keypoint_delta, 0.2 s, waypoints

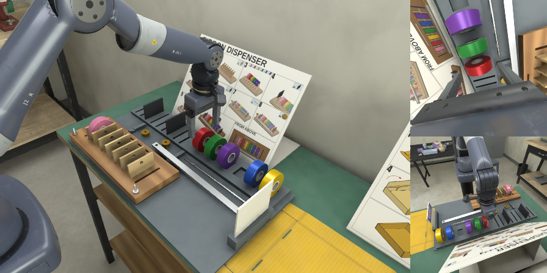R 3 535 734, -1 100 0, -72 -1 -69, 86. Base. Camera 637, 1 61 79, 100 -1 0

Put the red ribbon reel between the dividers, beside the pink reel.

R499506500502499500502500500 B500500500
